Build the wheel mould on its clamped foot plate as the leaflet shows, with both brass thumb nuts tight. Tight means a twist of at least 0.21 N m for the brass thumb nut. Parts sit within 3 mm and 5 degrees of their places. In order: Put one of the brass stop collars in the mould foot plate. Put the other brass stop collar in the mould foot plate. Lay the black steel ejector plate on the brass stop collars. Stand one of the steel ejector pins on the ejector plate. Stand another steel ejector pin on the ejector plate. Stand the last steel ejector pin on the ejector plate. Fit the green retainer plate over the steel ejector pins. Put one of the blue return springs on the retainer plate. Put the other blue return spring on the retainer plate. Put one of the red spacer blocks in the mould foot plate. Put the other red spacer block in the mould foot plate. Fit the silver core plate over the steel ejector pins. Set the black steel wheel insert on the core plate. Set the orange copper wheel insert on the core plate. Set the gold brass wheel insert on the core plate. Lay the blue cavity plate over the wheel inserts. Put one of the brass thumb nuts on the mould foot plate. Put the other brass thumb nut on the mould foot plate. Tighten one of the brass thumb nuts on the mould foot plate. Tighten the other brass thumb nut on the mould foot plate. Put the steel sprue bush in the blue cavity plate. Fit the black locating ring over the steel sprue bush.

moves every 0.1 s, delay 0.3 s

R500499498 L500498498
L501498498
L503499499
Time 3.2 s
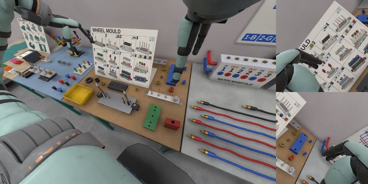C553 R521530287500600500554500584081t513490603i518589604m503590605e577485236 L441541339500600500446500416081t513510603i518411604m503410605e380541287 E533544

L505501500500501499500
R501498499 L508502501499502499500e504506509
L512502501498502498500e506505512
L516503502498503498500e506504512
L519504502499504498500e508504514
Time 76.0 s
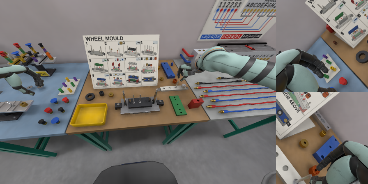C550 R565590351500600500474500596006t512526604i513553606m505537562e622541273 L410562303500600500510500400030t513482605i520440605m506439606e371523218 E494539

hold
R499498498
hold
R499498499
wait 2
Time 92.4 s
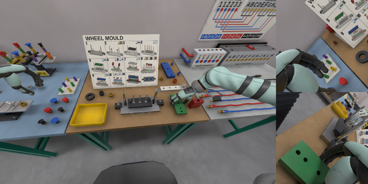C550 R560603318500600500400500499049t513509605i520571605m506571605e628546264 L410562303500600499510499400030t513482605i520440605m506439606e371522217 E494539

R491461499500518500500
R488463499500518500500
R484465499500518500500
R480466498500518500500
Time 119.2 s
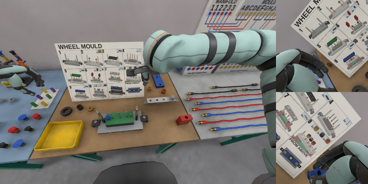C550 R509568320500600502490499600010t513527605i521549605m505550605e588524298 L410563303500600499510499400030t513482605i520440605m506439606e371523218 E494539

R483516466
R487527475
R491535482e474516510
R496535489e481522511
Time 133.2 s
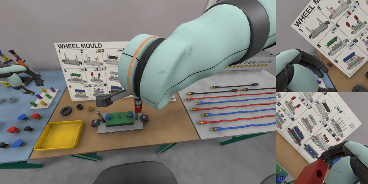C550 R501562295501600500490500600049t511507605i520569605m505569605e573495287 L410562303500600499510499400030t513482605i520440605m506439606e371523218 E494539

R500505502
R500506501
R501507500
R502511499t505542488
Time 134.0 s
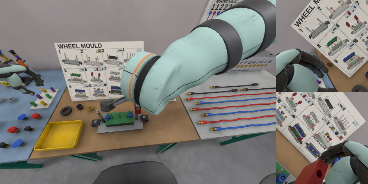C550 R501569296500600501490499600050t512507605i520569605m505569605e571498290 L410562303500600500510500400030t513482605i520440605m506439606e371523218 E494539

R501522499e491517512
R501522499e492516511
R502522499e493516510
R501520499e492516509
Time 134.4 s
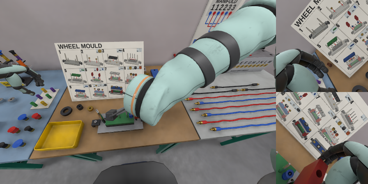C550 R501580296501600501490500600050t513507605i519569605m505569605e567504295 L410563303500600500510500400030t513482605i520440605m506439606e371523218 E494539

R501519499
R501516499
R501512498
R501509498
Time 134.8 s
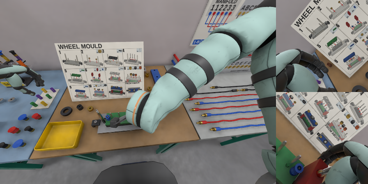C550 R501590296501600501490500600050t513507605i519569605m505569605e564511299 L410563303500600500510500400030t513482605i520440605m506439606e371523218 E494539

R501506499
R501502499
hold
R501499499
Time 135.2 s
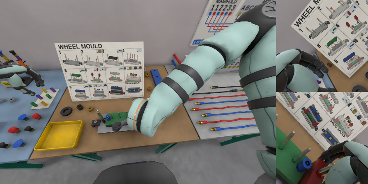C550 R501595296500600501490500600050t513507605i519569605m505569605e562515300 L410563303500600500510500400030t513482605i520440605m506439606e371523218 E494539

hold
R501500499t502533493i499483497m500483496
Rt500512499i500494499m500494499
Rt500499500i500501500m500501500
Rt500499500i500501500m500501500
Rt500499500i500502500m500502500
Rt500499500i500502500m500502500
Rt500495499i500506500m500506500
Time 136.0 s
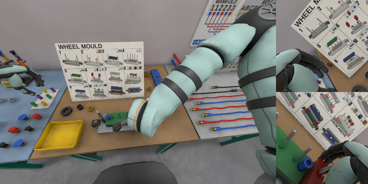C550 R501595296500600501490500600052t513505604i520569605m505569605e562515301 L410563304500600500510500400030t513482605i520440605m506439606e371523218 E494539

Rt500492499i500509500m500509500
Rt500496500i500507500m500507500
Rt500499500i500502500m500503500
R501496499t500502501
R502483499t500502500m500499500
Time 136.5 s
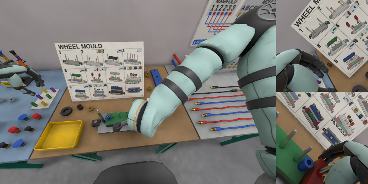C550 R501596296500600500490500600067t512498604i520577605m505577605e562515301 L410563303500600500510500400030t513482605i520440605m506439606e371523218 E494539

R504469500t500502500
R511462502
R520461505
R530465509
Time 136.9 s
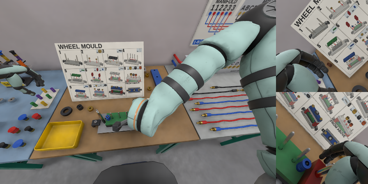C550 R501593296500600501490500600067t512499604i520578605m505579605e563513299 L410563303500600499510499400030t513482605i520440605m506439606e371523218 E494539

R536472511
R532482510500501500500
R524490507
R519493506
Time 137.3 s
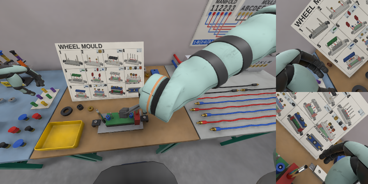C550 R509577299500600501490499600065t512501604i520578605m505578605e579504292 L410563304500600500510500400030t513482605i520440605m506439606e371523218 E494539

R517493505500500499500e519495484
R520493505e508465464
R527492508500500500500e505452448
R533490509e517475456
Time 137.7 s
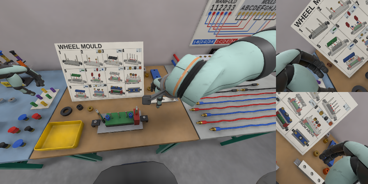C550 R521571303500600500491500600065t512501604i520578605m505578605e595506285 L410563304500600500510500400030t513482605i520440605m506439606e371523218 E494539

R537492510e535512475
R544494514e548537482
R550494517e550548478
R551493517
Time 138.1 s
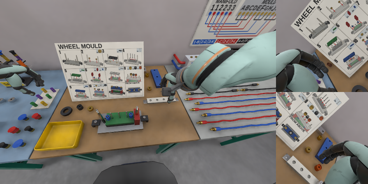C550 R532568306500600500490500600065t512501604i520578605m505578605e601493267 L410563303500600500510500400030t513482605i520440605m506439606e371523218 E494539

R550493515
R549492514
R546493514
R538494512
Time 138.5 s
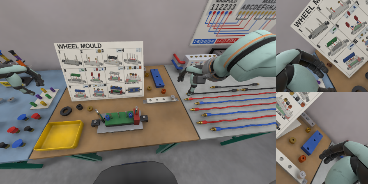C550 R554565314499600500490500600065t512501604i520578605m505578605e624514252 L410562303500600499510499400030t513482605i520440605m506439606e371523217 E494539

R528496509
R514497504500500500500
hold
R500498499
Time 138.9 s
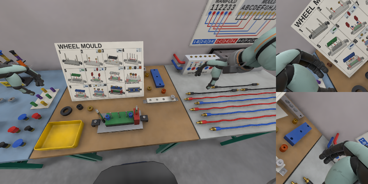C550 R572563320499600500490500600065t512501604i520578605m505578605e629522245 L410562304500600500510500400030t513482605i520440605m506439606e371523218 E494539

hold
B500500499
B498503492
B495507482
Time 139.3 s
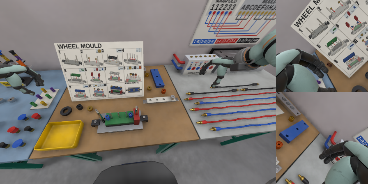C550 R575563321499600500490500600065t512501604i520578605m505578605e630524244 L410562303500600500510500400030t513482605i520440605m506439606e371523218 E494539

B493512471
B490516460
B488520451
B486523443
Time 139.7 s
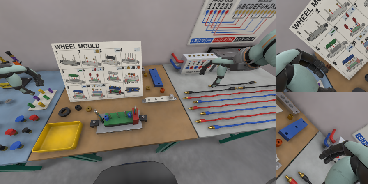C550 R575563320499600500490500600065t512501604i520578605m505578605e629524241 L410562303500600499510499400030t513482605i520440605m506439606e370523218 E494539

B484526435
B483528429
B482530426
B482531424
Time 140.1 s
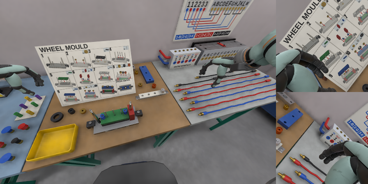C550 R575563321499600500490500600065t512501604i520578605m505578605e629524239 L410562303500600499510500400030t513482605i520440605m506439606e370523220 E494539

B482531424
B482531425
B483529428
B484527433
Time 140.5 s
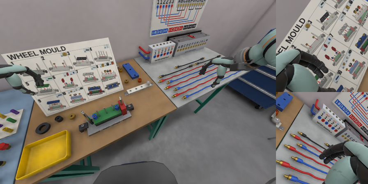C550 R575563321499600500490500600065t512501604i520578605m505578605e629524239 L410562304500600500510500400030t513482605i520440605m506439606e370523221 E494539

B485525439
B487521447
B489517456
B492514466
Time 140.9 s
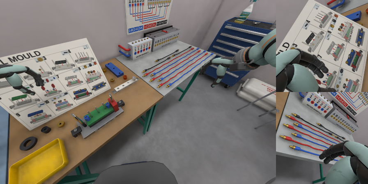C550 R575563321499600500490500600065t512501604i520578605m505578605e630524244 L410562304500600500510500400030t513482605i520440605m506439606e371523219 E494539

B495509477
B497504489
hold
hold
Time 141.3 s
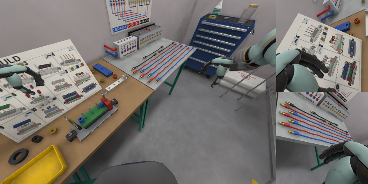C550 R575563321499600500490500600065t512501604i520578605m505578605e630524245 L410562304500600500510500400030t513482605i520440605m506439606e371523219 E494539

hold
hold
hold
E503500
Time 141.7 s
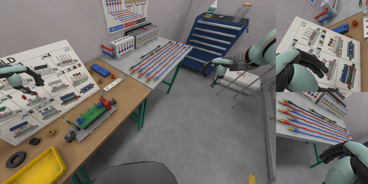C550 R575563321499600500490500600065t512501604i520578605m505578605e630524244 L410562304500600499510499400030t513482605i520440605m506439606e371523218 E494539

E520500
E550500
E584500
E611500
